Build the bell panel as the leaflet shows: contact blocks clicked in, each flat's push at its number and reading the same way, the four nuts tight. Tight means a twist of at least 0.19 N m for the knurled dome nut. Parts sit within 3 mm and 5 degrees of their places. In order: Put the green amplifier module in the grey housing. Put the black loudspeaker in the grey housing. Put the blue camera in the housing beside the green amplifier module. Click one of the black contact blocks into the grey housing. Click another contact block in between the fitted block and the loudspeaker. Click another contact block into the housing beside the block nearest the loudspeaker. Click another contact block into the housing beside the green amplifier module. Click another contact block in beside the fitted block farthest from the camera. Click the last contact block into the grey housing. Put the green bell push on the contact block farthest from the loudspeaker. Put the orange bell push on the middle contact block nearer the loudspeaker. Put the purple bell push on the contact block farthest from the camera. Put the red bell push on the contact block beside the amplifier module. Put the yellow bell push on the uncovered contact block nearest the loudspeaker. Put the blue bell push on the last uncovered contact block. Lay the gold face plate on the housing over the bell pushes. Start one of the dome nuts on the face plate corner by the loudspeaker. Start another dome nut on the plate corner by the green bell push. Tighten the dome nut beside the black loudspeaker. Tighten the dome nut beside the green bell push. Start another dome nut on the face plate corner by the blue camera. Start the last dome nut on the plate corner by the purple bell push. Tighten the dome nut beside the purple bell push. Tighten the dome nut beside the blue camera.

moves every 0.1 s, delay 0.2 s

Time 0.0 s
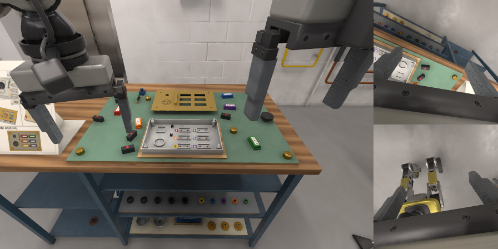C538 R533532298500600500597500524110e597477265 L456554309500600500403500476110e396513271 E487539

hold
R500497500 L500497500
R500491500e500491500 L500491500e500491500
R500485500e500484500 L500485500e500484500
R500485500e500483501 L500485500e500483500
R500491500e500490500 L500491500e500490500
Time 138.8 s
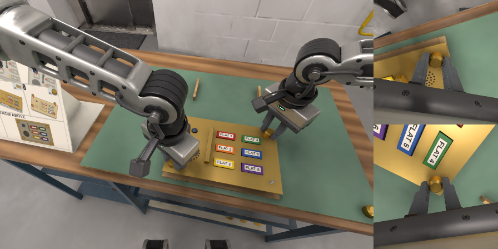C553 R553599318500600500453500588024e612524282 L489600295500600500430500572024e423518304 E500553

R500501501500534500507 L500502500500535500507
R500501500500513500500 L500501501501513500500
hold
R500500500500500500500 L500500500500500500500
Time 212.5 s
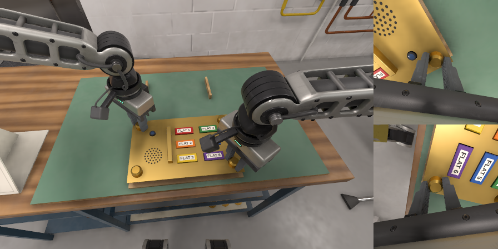C553 R526600296500600500445500584024e598538295 L464600322500600500423500564025e404517295 E500553

hold
hold
R500500500500501500510 L500500500500500500510
R500500500500501500508 L500500500500500500507
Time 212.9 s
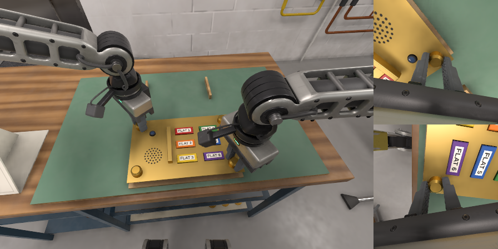C553 R526600296500600500453500588024e598539294 L464600322500600500430500571024e403517295 E500553

hold
hold
R500499500 L500499500
R500494500 L500495500
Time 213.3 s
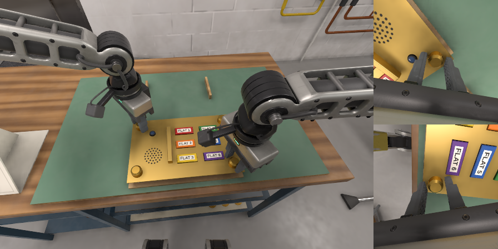C553 R526600296500600500454500589032e598539294 L464600322500600500430500571031e403517295 E500553

R501487500 L499487500500499500500
R506476502500501500500e508484497 L493475501500495500500
R514466505500504500500e515478491 L485465502500490500500
R526462510500507500500e524478481 L472462504500482500500
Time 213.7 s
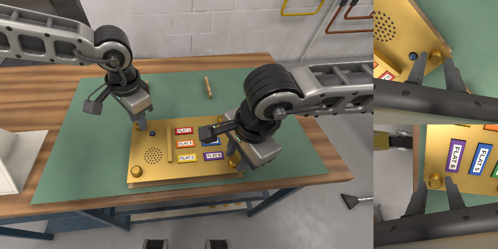C553 R527596296500600500454500589032e598538294 L464596322500600500429500570031e403516295 E500553

R535465513499510500500e530481473 L462465506500475500500
R539475514499511500500 L459475507500472500500
R537486514500510500500 L462486507500473500500
R528494511500507500500 L471495505500480500500
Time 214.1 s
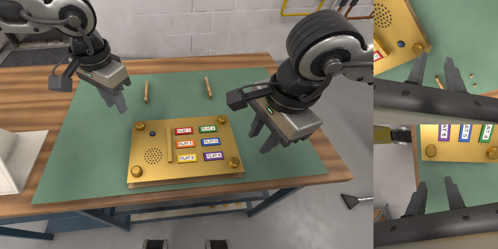C553 R539581301500600500465500594032e608529287 L451581324500600500411500547031e394510286 E500553

R518498507500505500500 L481499503499488501500e493499491
R508500503 L491500502500495501500e498498496
R503501501 L498500501e500498499
L500500500500500500500
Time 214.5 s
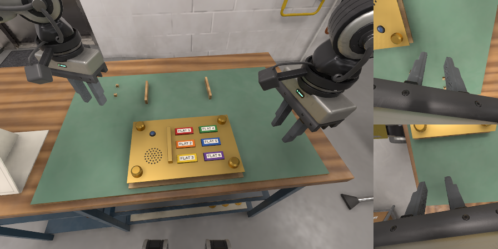C553 R549578305499600500474500597032e616527277 L440578326500600500403500522031e387510279 E500553

hold
hold
hold
hold
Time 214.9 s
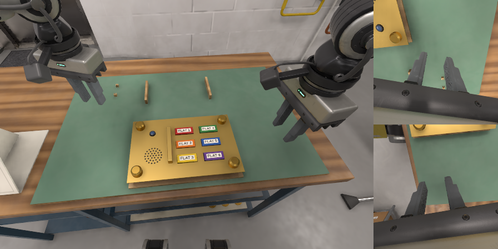C553 R549579305500600500474500597032e616528277 L440579326500600500402500522031e387509279 E500553

hold
hold
hold
hold
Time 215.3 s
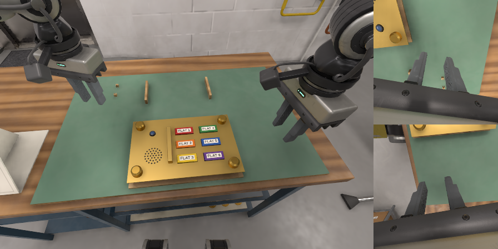C553 R549579305500600500474500597032e616528277 L440579326500600500402500522031e387509279 E500553

hold
hold
hold
hold
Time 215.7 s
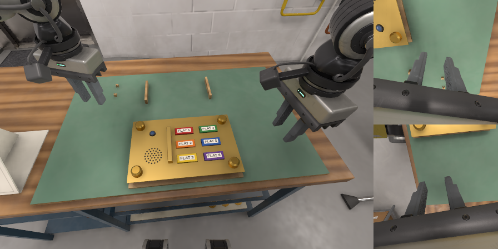C553 R549579305500600500474500597032e616528277 L440579326500600500402500522031e387509279 E500553

done
